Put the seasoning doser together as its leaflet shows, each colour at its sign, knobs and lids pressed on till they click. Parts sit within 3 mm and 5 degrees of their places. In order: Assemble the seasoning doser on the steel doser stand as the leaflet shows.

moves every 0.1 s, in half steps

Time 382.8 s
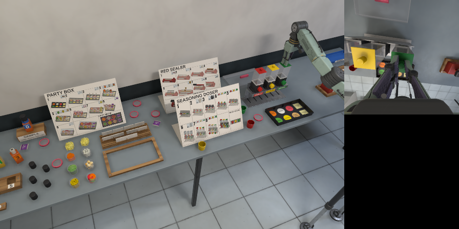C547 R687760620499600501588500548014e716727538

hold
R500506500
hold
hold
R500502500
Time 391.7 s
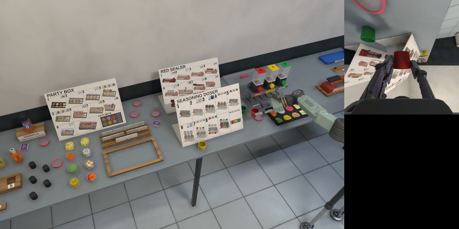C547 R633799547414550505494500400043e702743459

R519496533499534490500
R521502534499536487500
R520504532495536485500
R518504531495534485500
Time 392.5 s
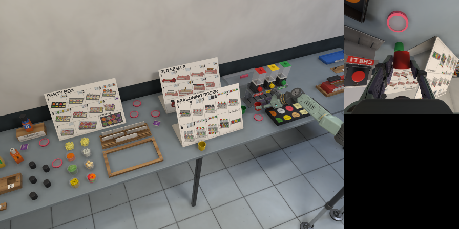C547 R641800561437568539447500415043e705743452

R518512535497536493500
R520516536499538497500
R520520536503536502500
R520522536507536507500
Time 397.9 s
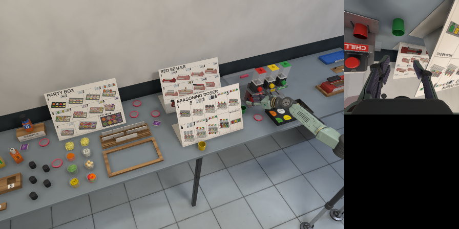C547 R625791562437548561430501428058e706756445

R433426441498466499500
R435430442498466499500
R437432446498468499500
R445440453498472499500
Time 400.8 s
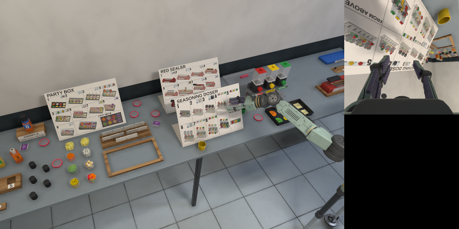C547 R586771531422550537457500410058e685744434

R489510488500494500500
R474522474500488500500
R457538459500480500500
R445548449499474502500
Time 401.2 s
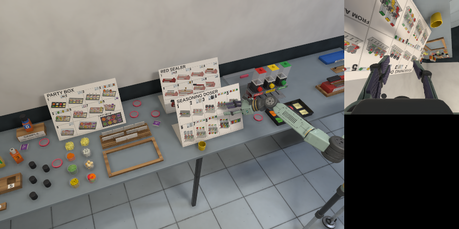C547 R580777524418550529467500406058e684746434

R439556440501476503500
R439558440501482506500
R440558441501486506500
R440558441501490506500
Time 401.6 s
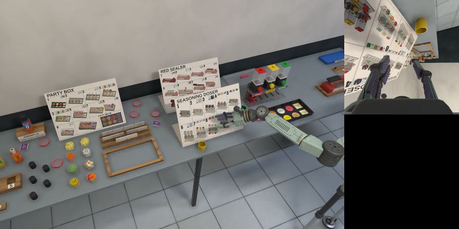C547 R567789511414547518479500402058e682755435

R438558442501492506500
R443556445
R452558453499496502500
R461554461e495526508
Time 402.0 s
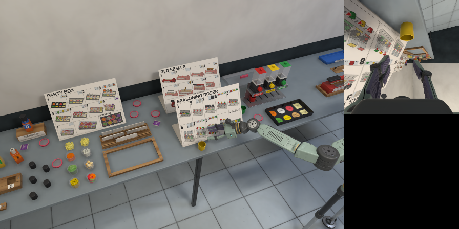C547 R556801500412546515483500401058e681764435

R476544478
R490528489
R498514499
hold
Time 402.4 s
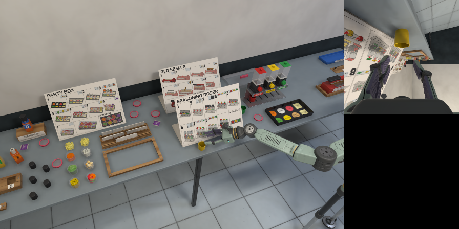C547 R553807498412545515483500401058e680767436

hold
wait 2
R490512501
R480528502502498501500
R479544503
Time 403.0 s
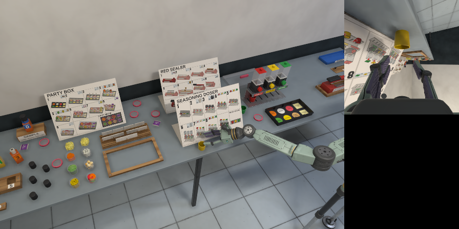C547 R551809498412545515484500401058e679770438

R487548501500500500500
R494546501
R498542499
R500534500
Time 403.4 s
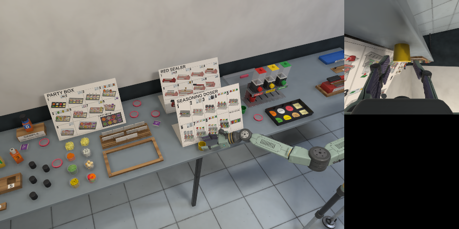C547 R549819498412545515484500401058e678776441

R500524500
R500514500
hold
hold
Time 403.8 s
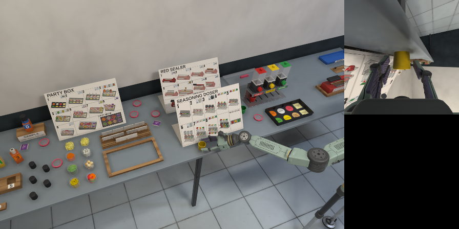C547 R549822498412545515484500401058e678778441

R500500500500500500482
hold
hold
hold
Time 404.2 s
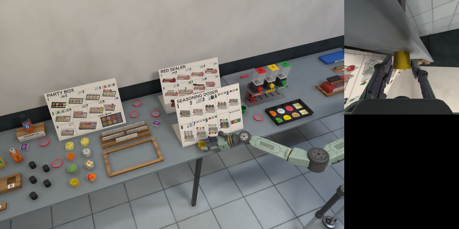C547 R549822498412545515484500401044e678778441

hold
hold
R500498500
R500484500
R500470500
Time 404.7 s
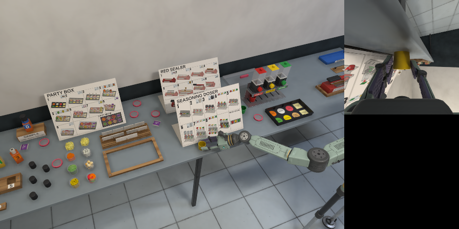C547 R549822498412545515484500401043e678777441

R500456500
R500454500
R500462500
R500474500
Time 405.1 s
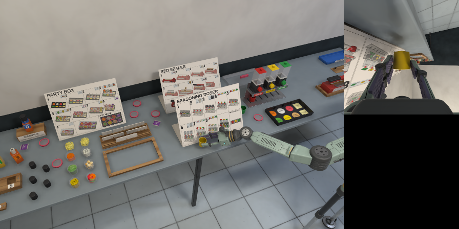C547 R549813498412545515484500401043e678772440

R500488500
hold
hold
R511482505
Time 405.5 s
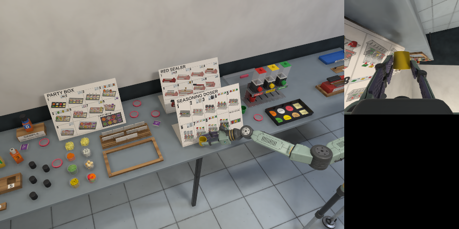C547 R549811498412545515484500401043e678771440

R527462513
R554452527
R578456542
R593462552502500501500
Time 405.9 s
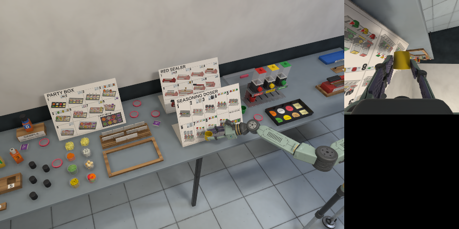C547 R560803504412545515484500401043e681766435

R599470553
R597478552
R601480554500500500500
R602484555500502500500e504486493
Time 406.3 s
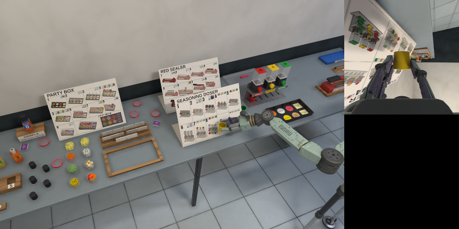C547 R581797515412544515484501401043e683764430

R600486556e501486498
R600488559500506500500e497484508
R598490562499510502500
R597492564500514500500
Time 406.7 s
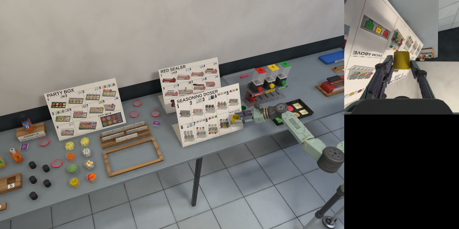C547 R602794528412543519479500402043e684761431

R596494565500516500500
R596500568500522500500
R593502573500526500500
R588506575500532500500
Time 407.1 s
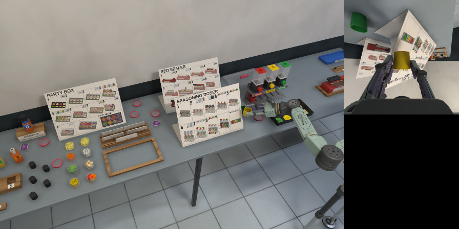C547 R621793542415543532465500406043e682761433

R585510575500536500500
R582514573500540500500
R582518573501542498500
R582524573501540498500
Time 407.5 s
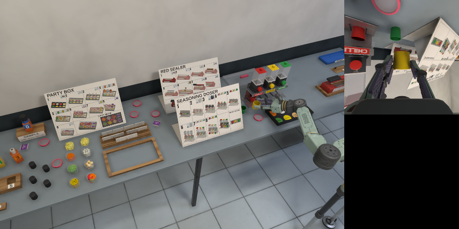C547 R639796559428543554440500420043e681762435

R580528572500540500500
R583534574498542499500
R583540571498540499500
R582546569498538499500
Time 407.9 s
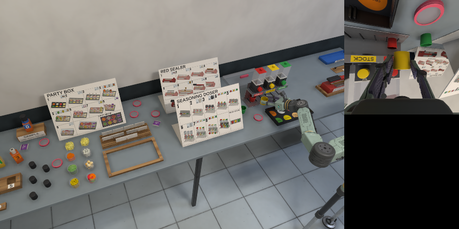C547 R656803574446543572420500440043e678766441

R577552565498536499500
R570554566498534499500
R557552562499530497500
R533538545499518497500
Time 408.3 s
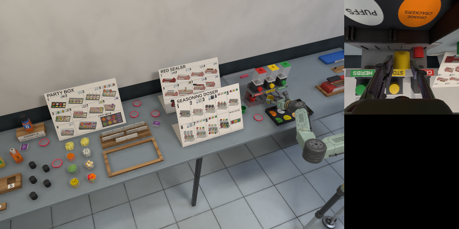C547 R670814588465545582408500461043e674771451

R515526529500510500500
R503512514
hold
hold
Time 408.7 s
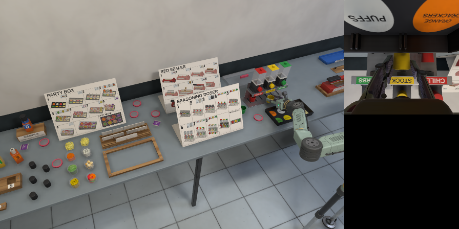C547 R672817592469545584406500465043e673774454

hold
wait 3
R495504516
R489508533
R485512543
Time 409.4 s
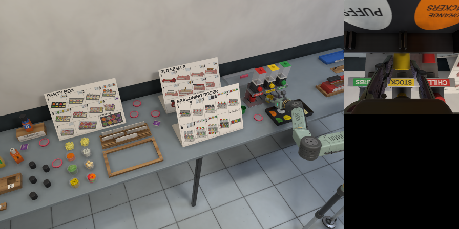C547 R671818596469545584406500465043e672774457

R484512544498500499500
R483510546
R484510544e496514540
R487510535e498518529
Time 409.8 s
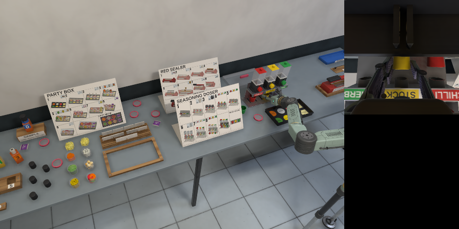C547 R667820605469545583406500465043e671775467

R493508522e499508521
R496502510
hold
hold
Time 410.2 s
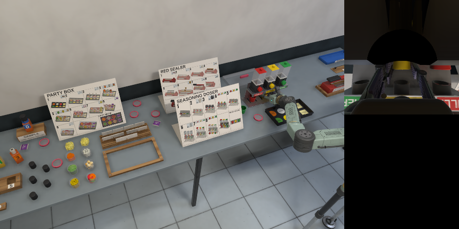C547 R666821608469545584406500465043e671776470

hold
R500502500500500500511
hold
hold
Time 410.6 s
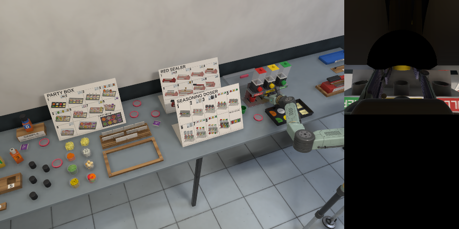C547 R666822608469545584406500465054e671776469

hold
hold
hold
R506498483
R513494461
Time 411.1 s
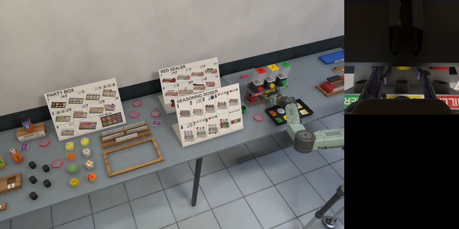C547 R667821606469545584406500465054e671776468

R517490447
R520490442500500500504
R516490449
R505488456
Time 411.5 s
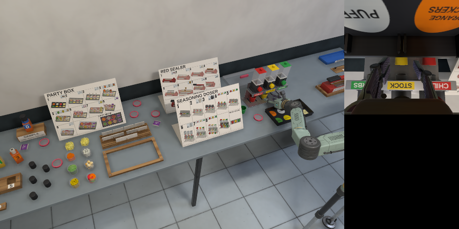C547 R671819595469545584406500465058e673775457

R474482460
R442476456500498500500
R420470454
R411470453498498499500e517436459
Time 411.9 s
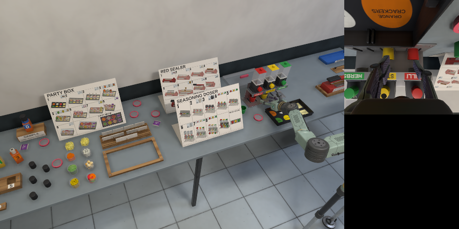C547 R659814585468545583407500464058e675766447

R404468453498494499500e518430464
R403466455498490499500e517434477
R405468459498482499500
R403468460500476500500
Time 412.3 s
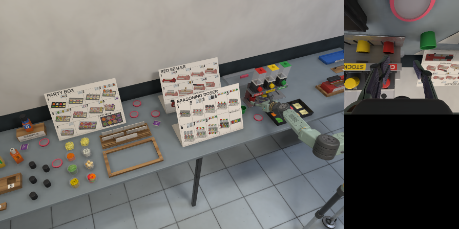C547 R638807575460546579411501455058e679753442

R412478463502474501500
R423488468502474501500
R450506478502482501500
R478516491499490502500
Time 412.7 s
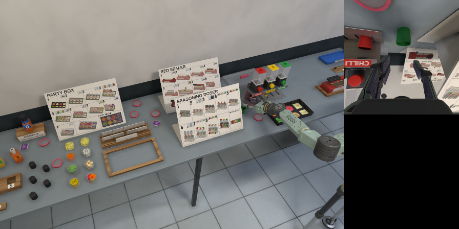C547 R625806569449545573418501442058e679753440

R493514496499496502500
R500506500
hold
hold
hold
